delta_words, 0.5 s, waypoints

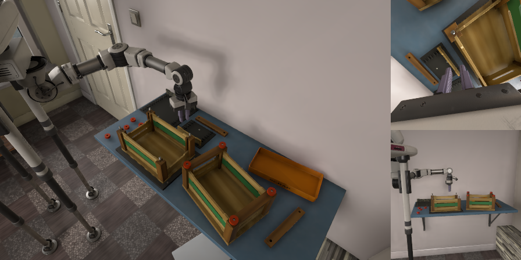R -47 694 779, 0 100 -1, -88 0 -47, 20. Base. Camera 873, 0 70 71, 100 -1 0

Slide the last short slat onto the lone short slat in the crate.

R right 9 down 56 away 50 ccw 20 B500500500
